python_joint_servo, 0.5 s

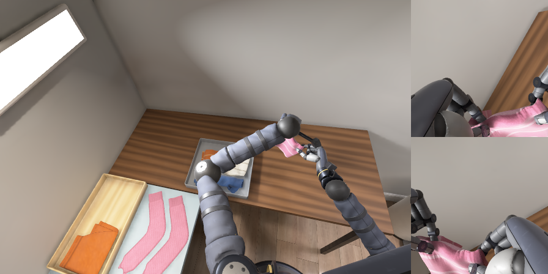R joints 25 12 -38 110 -10 -50 107, 605 23 204, 52 79 -32, 85 -52 9, 0, tips 16 39 123, 17 54 124, 7 45 63, -10 43 56, -22 42 51. L joints 79 28 -66 94 47 -79 31, 643 82 254, 19 15 -97, -90 43 -11, 0, tips 15 -41 123, 17 -55 124, 7 -45 62, -10 -43 56, -22 -42 51. Torso joints 670. Base. Camera 54 213 972, 58 24 -78, 21 -97 -14
right.servo_j([0.436, 0.208, -0.669, 1.921, -0.168, -0.881, 1.868])
right.gripper.move(0.000)
right.move_thumb(0.016, 0.039, 0.123)
right.move_index(0.017, 0.054, 0.124)
right.move_middle(0.007, 0.045, 0.063)
right.move_ring(-0.010, 0.043, 0.056)
right.move_little(-0.022, 0.042, 0.051)
left.servo_j([1.372, 0.486, -1.156, 1.644, 0.818, -1.384, 0.538])
left.gripper.move(0.000)
left.move_thumb(0.015, -0.041, 0.123)
left.move_index(0.017, -0.055, 0.124)
left.move_middle(0.007, -0.045, 0.062)
left.move_ring(-0.010, -0.043, 0.056)
left.move_little(-0.022, -0.042, 0.051)
torso.move(0.670)
base.move(0.000, 0.000, 0.000)

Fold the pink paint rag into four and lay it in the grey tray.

right.servo_j([0.654, 0.145, -0.836, 1.728, -0.075, -0.897, 1.787])
right.move_thumb(0.019, 0.067, 0.110)
right.move_index(0.022, 0.028, 0.111)
right.move_ring(-0.011, 0.043, 0.055)
left.servo_j([1.235, 0.726, -1.032, 1.697, 0.892, -1.206, 0.570])
left.move_thumb(0.019, -0.067, 0.110)
left.move_index(0.021, -0.029, 0.111)
